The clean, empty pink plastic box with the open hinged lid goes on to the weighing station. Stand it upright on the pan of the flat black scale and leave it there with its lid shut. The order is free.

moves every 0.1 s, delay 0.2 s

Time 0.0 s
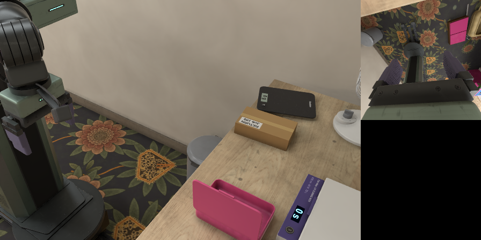C539 R432614378500600500444500417094e420565400

hold
B505500500
B517500500
B533500500
B546500500
B552500500
B549500500
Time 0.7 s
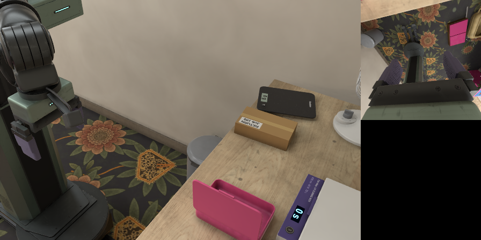C539 R440613373500600500444500417094e426565396

B541500500
B527500500
B511500500
hold
hold
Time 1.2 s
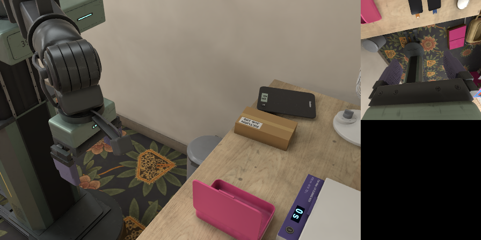C539 R459614360500600500444500417094e446565383

hold
hold
hold
hold
R510500506499500498500
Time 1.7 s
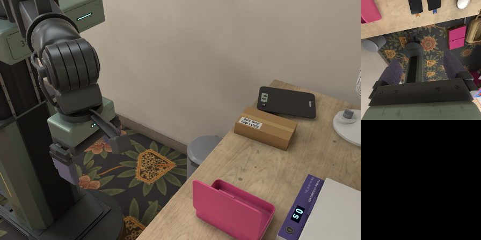C539 R458614361500600500444500417094e445565383

R521500512497500496497
R530499518496500494500
R537499521495500493493
R542498524495500492500
R545498526495500492488
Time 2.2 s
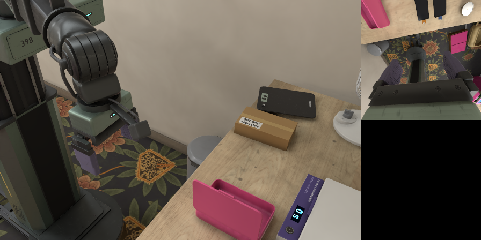C539 R468613367507600495444500417094e450565388

R546497527495500492500
R546497527495500492494
R546497527496500493500
R546497527496499494495
R546497527496499494500
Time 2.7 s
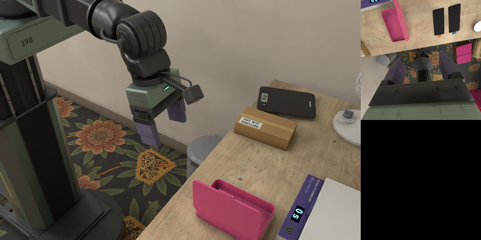C539 R493612381520597486444499417076e464565404

R546497528497500494495
R546497528498500495500
R545497527498500495496
R545497527498500495500
R545497527498499496500
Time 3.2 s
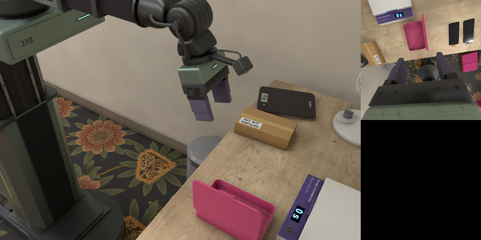C539 R518610396529594480444500417062e481565418

R541498525498499497500
R535498522499500498500
R527499516
R519499511500500499497
R509499506500500499497
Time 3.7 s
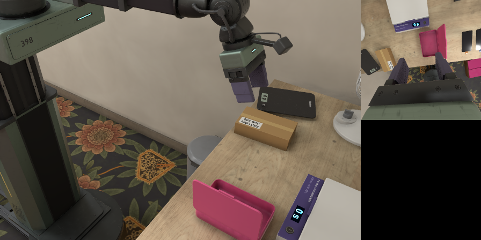C539 R539609409534591477444500417062e499565430

R502499502500500499497
R500500500500499500497
hold
R500500500500500500500
hold
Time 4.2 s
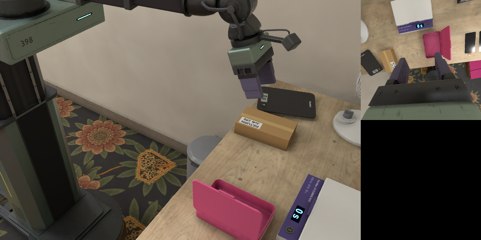C539 R543609411534591477444500417059e503565433

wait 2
R500501500
R500504500
R500508500e500508500
R500512500e500512500
R500516500e500517500
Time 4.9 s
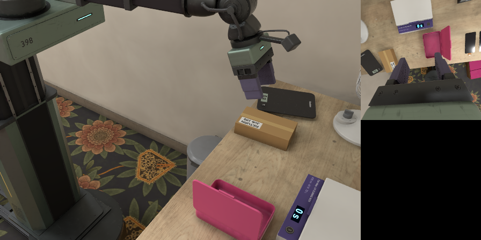C539 R543610411534591477444500417059e503566433

R500521500e501519500
R500524500e501522499
R500527500e502522499
R500528500e502522498
R500528500e502522499
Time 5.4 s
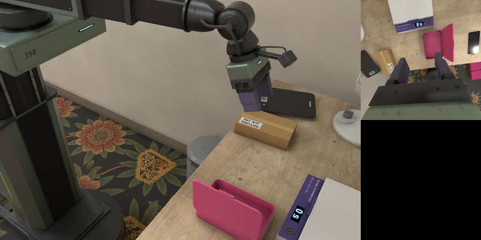C539 R543619411534591477444500417059e503575433

R500528500e501522499
R500527500e501522500
R500527500e500522500
R500526500e500522500
R500526500e501522500
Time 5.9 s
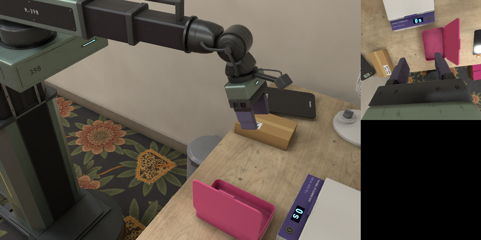C539 R543632411533592478444500417059e504587433

R500527500e501522500
R500527500e501522500
R500527500e501522500
R500527500e501522500
R500527500e501522500
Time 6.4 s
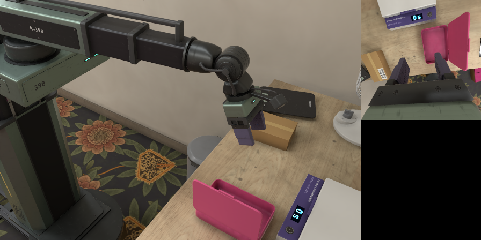C539 R543645411533592478444500417059e504600433

R500528500e501522499
R500527500e501522500
R500527500e500522500
R500527500e501522500
R500527500e501522500
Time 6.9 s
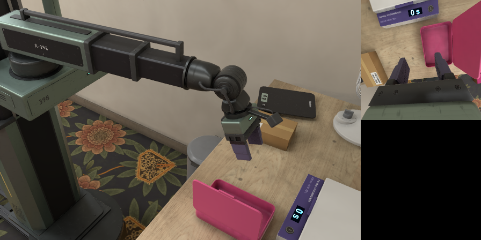C539 R543657411533592478444500417059e504612433

R500526500e500522500
R500526500e501522500
R500527500e501522500
R500527500e501522500
R500525500e500522500
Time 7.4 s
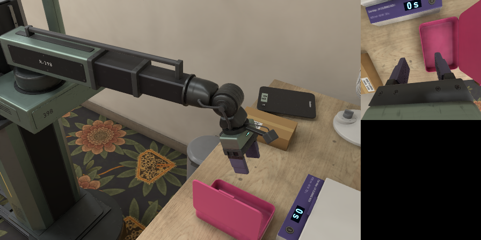C539 R543670411533591477444500417059e504625433

R500521500e499522501
R500516500e499517501
R500510500e500511500
R500505500e500505500
hold
